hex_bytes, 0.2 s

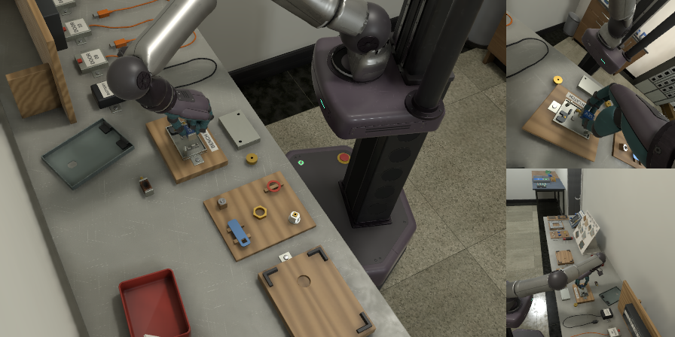R -81 946 797, 0 100 0, 89 0 46, 13, tips 16 32 124, 24 60 125, 7 60 125, -10 43 56, -22 42 51. Base. Camera 1013, 4 80 59, 100 -6 0

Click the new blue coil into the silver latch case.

7F77FD83F7FC8027E3FE6800800800800800800800800800800800800800800800800800800
